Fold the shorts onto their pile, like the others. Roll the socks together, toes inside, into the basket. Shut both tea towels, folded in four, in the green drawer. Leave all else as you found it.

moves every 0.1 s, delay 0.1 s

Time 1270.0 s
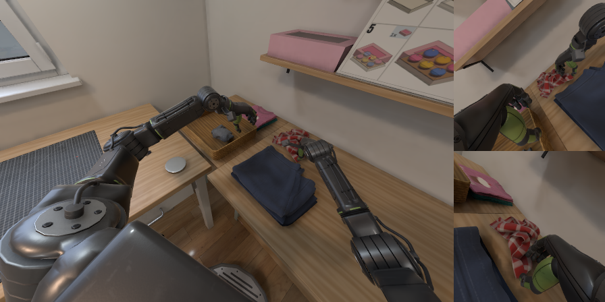C546 R587634370509597520539478589036t515522624i521573625m504573625r488575622l472577609e584599262 L522600381524596514417528452055t515488624i521418626m504418625r488418622l472416609e427580327 E529546

R500512498
R501508498
hold
hold
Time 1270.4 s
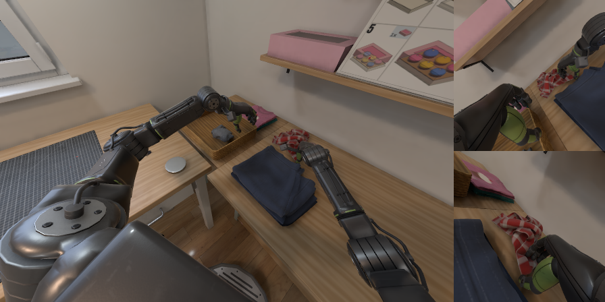C546 R587639370509597521540477589040t515519624i521574625m504574625r488575622l472577609e582600261 L522600381524596514417528452055t515488624i521418626m504418625r488418622l472416609e427580327 E529546

hold
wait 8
Rt500506500i500496500m500495500r500495500l500494500
R501501499
Ri500496500m500495500r500495500l500494500
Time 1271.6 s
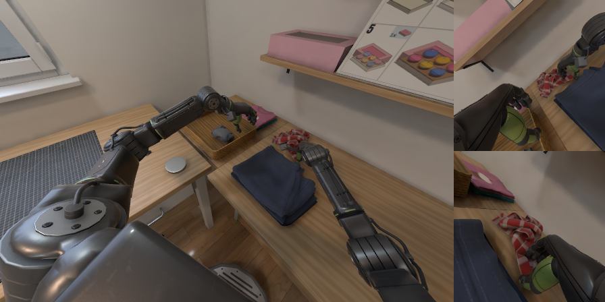C546 R587639370509597521540477589038t515520625i521573625m504573625r488574622l472575609e582600262 L522600381524596514417528452055t515488624i521418626m504418625r488418622l472416609e427580327 E529546

R502501500t500505500i500496500m500495500r500494500l500495500
Rm500495500l500495500
R502501499t500504500i500496500m500495500r500494500l501495500
R501501500t500505500i500496500m500495500r500494500l501495500
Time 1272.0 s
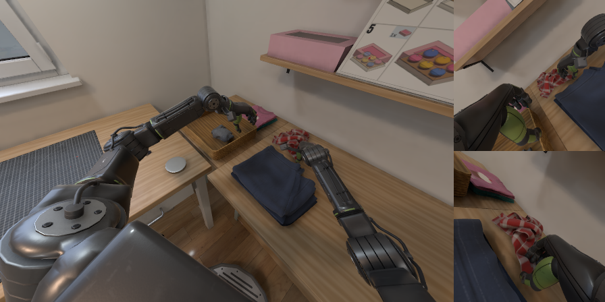C546 R587639371509597521540477589025t515527625i521568625m504566625r488566622l472567609e582600262 L522600381524596514417528452055t515488624i521418626m504418625r488418622l472416609e427580327 E529546

R501501500t500505500i500496500m500495500r500494500l500495500
R501501500t500505500i500496500m500495500r500494500l500496500
Rt500505500i500496500m500495500r500494500l500495500
R501501499t500505500i500496500m500495500r500494500l500495500
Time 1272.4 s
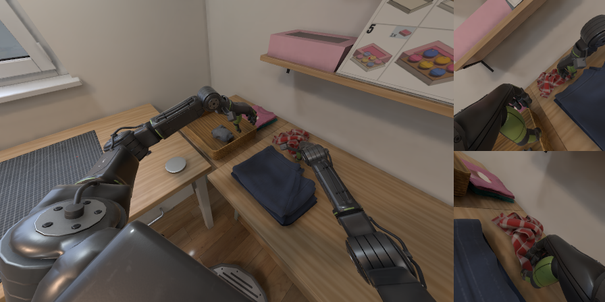C546 R588639371509597521540477589014t515532625i521563625m504560625r488559622l472561609e582599262 L522600381524596514417528452055t515488624i521418626m504418625r488418622l473416609e427580327 E529546

R502501500t500505500i500496500m500495500r500494500l500495500
Rt500505500i500496500m500495500r500494499l500495500
R501501500t500505500i500496500m500494500r500494499l500495500
Rt500505500i500495500m500494500l500495500
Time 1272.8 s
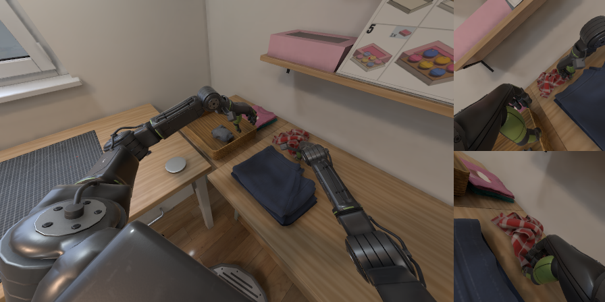C546 R588640372509597521540477589003t515538625i521558625m504554626r488551622l472555609e581599263 L522600381524596514417528452055t515488624i521418626m504418625r488418622l472416609e427580327 E529546

Rt500507499i500495500m500494499l500496500
Rt500503499i500494500
Ri500492499m501496498
R501502498i499491498
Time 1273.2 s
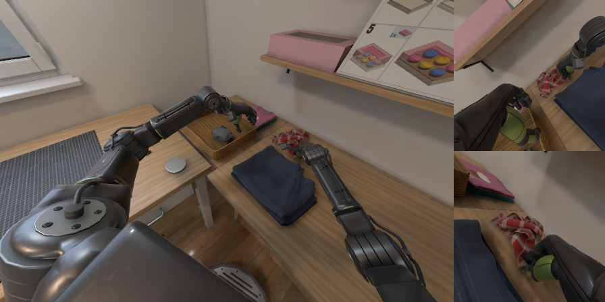C546 R588640372509597521540477589000t515538626i522556627m503551627r488547621l472550609e581599263 L522600381524596514417528452055t515488624i521418626m504418625r488418622l472416609e427580327 E529546

Rt501516495i499490496m501494497
Rt503529488i498485493m501490495
Rt505539481i498480490m501487493
hold
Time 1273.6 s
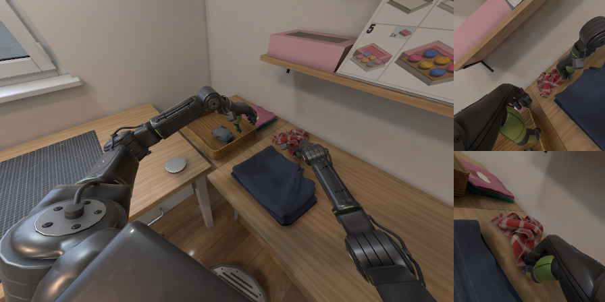C546 R588640372509597522540477589000t515539625i521553626m504552627r488547621l472549609e581599263 L522600381524596514417528452055t515488624i521418626m504418625r488418622l472416609e427580327 E529546

hold
hold
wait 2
R501489498501500500500
R502479497501500499500
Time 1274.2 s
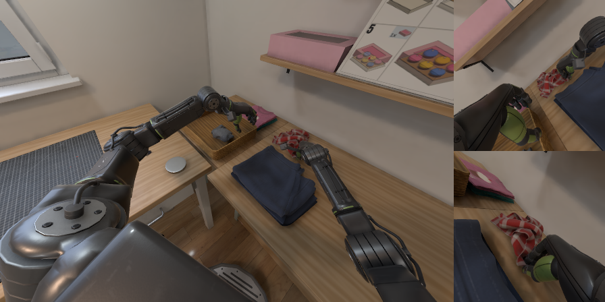C546 R588639372509597521540477589000t515539625i519553626m505551627r488547621l472549609e581599263 L522600381524596514417528452055t515488624i521418626m504418625r488418622l472416609e427580327 E529546

R502472497502500498500
R502472496503500499500
R504473493504500499500
R505475490504500498500
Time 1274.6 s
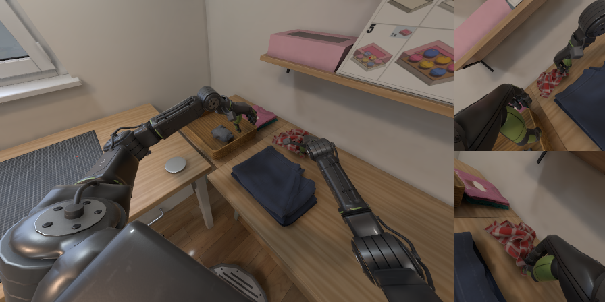C546 R589629371511596525539473588000t515539625i519553626m505551627r488547621l472549609e584598262 L522600381524596514417528452055t515488624i521418626m504418625r488418622l473416609e427580327 E529546

R507476489504500498500
R507476489504500498500
R507476489504500498500
R507477488504500498500
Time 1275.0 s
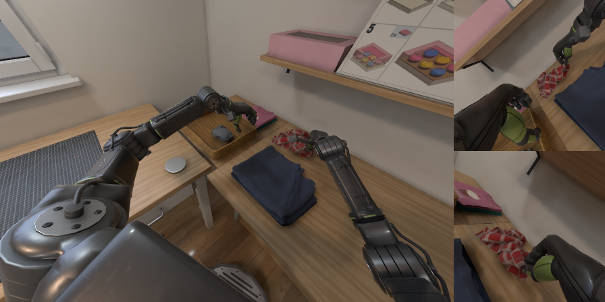C546 R591618367514594531538466586000t515539625i519553626m505551627r488547621l472549609e589599258 L522600381524596514417528452055t515488624i521418626m504418625r488418622l473416609e427580327 E529546

R507477488505500499500
R507476488505500499500e512498492
R508478486504500498500e514497491
R510481483503500498500
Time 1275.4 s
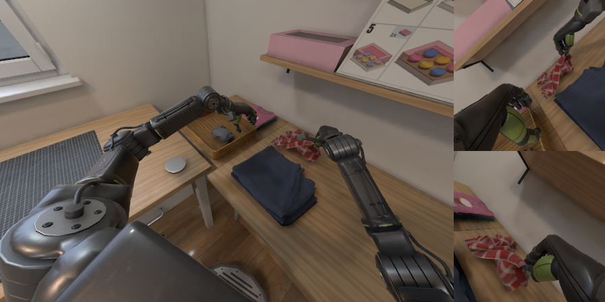C546 R594608363516591537537459584000t515539625i519553626m505551627r488547621l472549609e593600254 L522600381524596514417528452055t515488624i521418626m504418625r488418622l473416609e427580327 E529546

R511482482503500499500
R511482481503500499500
R511483481503500499500
R511482481504500498500
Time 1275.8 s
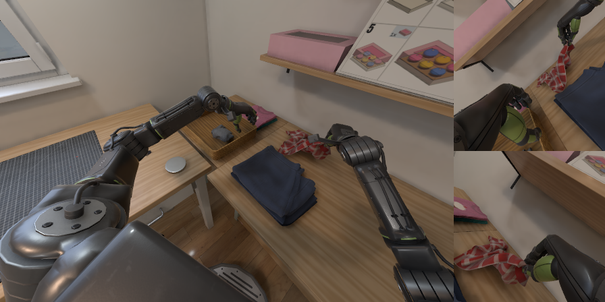C546 R599601355518589541536455582000t515539625i519553626m505551627r488547621l472549609e599600248 L522600381524596514417528452055t515488624i521418626m504418625r488418622l472416609e427580327 E529546

R511481481504500498500
R511482481503500499500
R511482482503500499500
R510484483503500499500
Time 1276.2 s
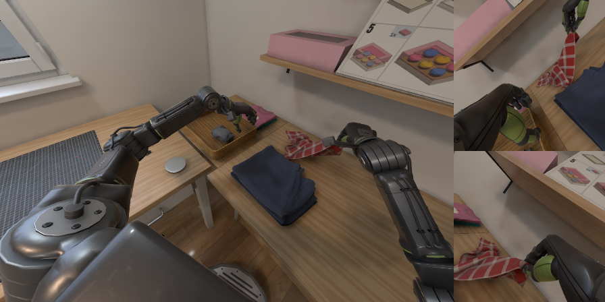C546 R604593348520586546535450579000t515539625i519553626m505551627r488547621l472549609e604600242 L522600381524596514417528452055t515488624i521418626m504418625r488418622l472416609e427580327 E529546

R506489488502500499500
hold
R500499499
hold
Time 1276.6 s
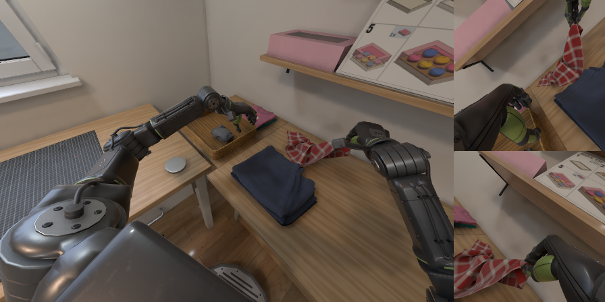C546 R606590345521585548534447578000t515539625i519553626m505551627r488547621l472549609e607599238 L522600381524596514417528452055t515488624i521418626m504418625r488418622l472416609e427580327 E529546

hold
hold
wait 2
B498495496
B494486489
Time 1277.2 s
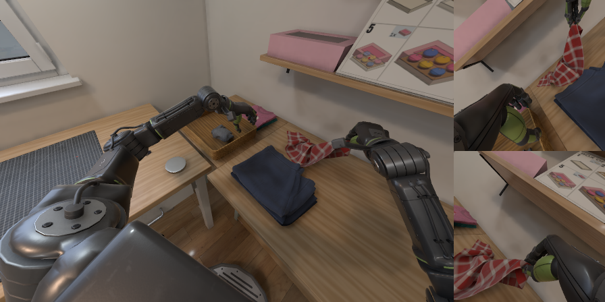C546 R606590345521585548534447578000t515539625i519553626m505551627r488547621l472549609e607599238 L522600381524596514417528452055t515488624i521418626m504418625r488418622l472416609e427580327 E529546

B488475480
B483464472
B479455464
B476449459
